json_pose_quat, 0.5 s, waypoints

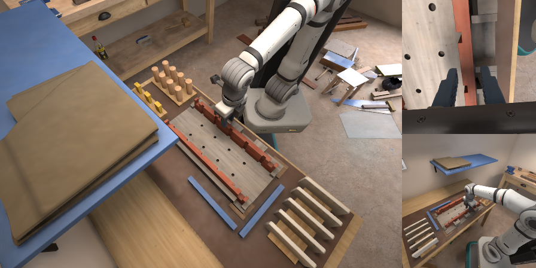R 290 -280 104, 1 -1 -100, -67 74 -1, 30. Base. Camera 671 -381 683, -49 0 -87, 2 100 -1
{"arm": {"position": [0.290, -0.280, 0.104], "rotation": [0.001, -0.360, 0.933, -0.004], "gripper": 0.030}, "base": [0.000, 0.000, 0.000]}

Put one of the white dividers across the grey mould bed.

{"arm": {"position": [0.411, -0.140, 0.128], "rotation": [0.002, -0.360, 0.933, -0.003]}}
